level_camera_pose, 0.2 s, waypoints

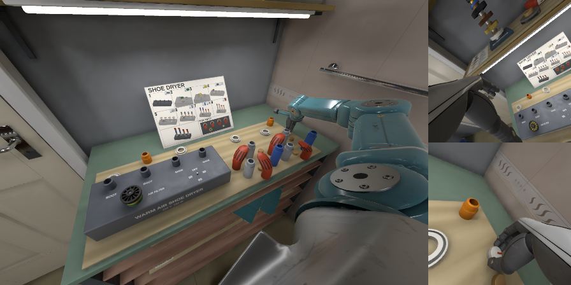R 411 463 651, 0 100 0, 61 0 79, 24, tips 15 25 124, 21 64 125, 4 65 125. L -157 -54 208, 0 100 0, 67 0 -74, 96, tips 15 12 123, 21 -106 124, 4 -106 125. Base. Camera 494, 0 64 77, 100 0 0
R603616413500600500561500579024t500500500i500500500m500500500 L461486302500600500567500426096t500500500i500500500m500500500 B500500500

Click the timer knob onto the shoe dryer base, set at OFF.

R603612413500600500561500579010t500505499i500496499m500498499 L461487302
